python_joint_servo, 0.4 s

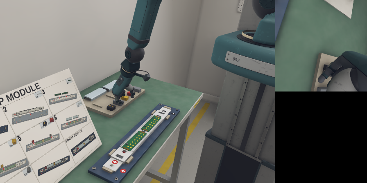R joints 93 71 96 -5 -75, 8 -498 75, -58 -7 -81, 75 -42 -51, 23, tips 15 20 125, 15 73 125, 6 44 74. Torso joints 936. Base. Camera 778 182 606, -70 -57 -43, -66 75 9
arm.servo_j([1.619, 1.246, 1.668, -0.088, -1.305])
arm.gripper.move(0.023)
arm.move_thumb(0.015, 0.020, 0.125)
arm.move_index(0.015, 0.073, 0.125)
arm.move_middle(0.006, 0.044, 0.074)
torso.move(0.936)
base.move(0.000, 0.000, 0.000)

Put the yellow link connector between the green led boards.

arm.servo_j([1.701, 1.302, 1.618, -0.329, -0.913])
arm.move_thumb(0.016, 0.021, 0.125)
arm.move_index(0.016, 0.073, 0.126)
arm.move_middle(0.006, 0.044, 0.075)
